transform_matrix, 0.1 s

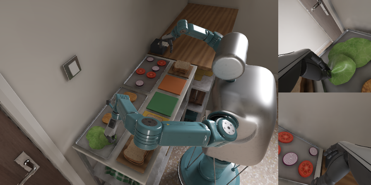R 559 -386 145, 0 0 -100, 94 -33 0, 78, tips 15 0 124, 21 93 126, 4 94 125. L 572 353 25, 0 0 -100, 1 -100 0, 0, tips 16 -40 126, 21 -54 126, 4 -51 127. Base. Camera 198 718 864, 34 -62 -71, -90 -44 -4
right matrix: 0.328 0.945 0.004 0.559 0.945 -0.328 0.001 -0.386 0.002 0.004 -1.000 0.145; gripper: 0.078; thumb: 0.015 0.000 0.124; index: 0.021 0.093 0.126; middle: 0.004 0.094 0.125
left matrix: 1.000 0.005 0.000 0.572 0.005 -1.000 -0.002 0.353 0.000 0.002 -1.000 0.025; gripper: 0.000; thumb: 0.016 -0.040 0.126; index: 0.021 -0.054 0.126; middle: 0.004 -0.051 0.127
base: 0.000 0.000 0.000

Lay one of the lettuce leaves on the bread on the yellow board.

right matrix: 0.328 0.945 0.005 0.558 0.945 -0.328 0.001 -0.386 0.002 0.004 -1.000 0.145; gripper: 0.079; middle: 0.004 0.093 0.125
left matrix: 1.000 0.005 0.002 0.571 0.005 -1.000 -0.002 0.351 0.002 0.002 -1.000 0.051; thumb: 0.016 -0.055 0.121; index: 0.020 -0.045 0.123; middle: 0.005 -0.046 0.124
